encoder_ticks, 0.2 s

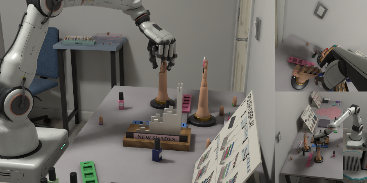R joints -56 21 80 -62 86 60, 517 455 194, 0 0 -100, 95 -32 0, 24, tips 21 35 176, 21 99 178, 9 62 100, -14 56 88, -31 56 81. Torso joints 389. Base. Camera 696 -1104 627, -17 93 -33, 98 18 -1
1413,2289,2954,1339,3021,2726,24,21,35,176,21,99,178,9,62,100,-14,56,88,-31,56,81,389,0,0,2048

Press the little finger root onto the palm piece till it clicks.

1413,2288,2946,1337,3031,2717,24,21,35,177,21,98,178,9,62,105,-14,56,91,-31,57,83,389,0,0,2048
